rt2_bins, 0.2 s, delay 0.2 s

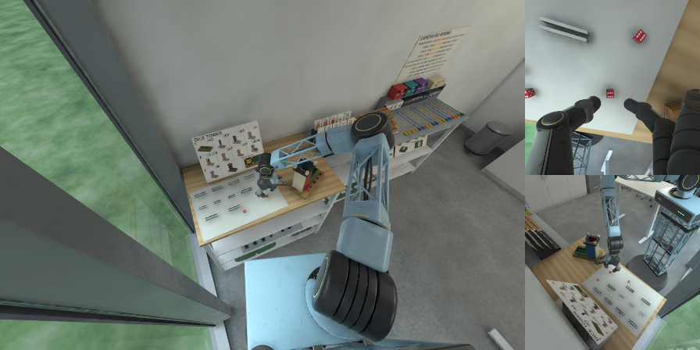R 656 102 64, 6 -5 -100, 52 -85 7, 39, tips 0 -32 176, 30 121 160, 0 30 178, -30 123 159. Camera 14 195 1086, 60 -6 -80, -10 -100 0

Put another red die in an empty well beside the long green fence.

0 128 128 127 130 125 128 189 128 128 128 128 128 128 128 128 128 128 128 128
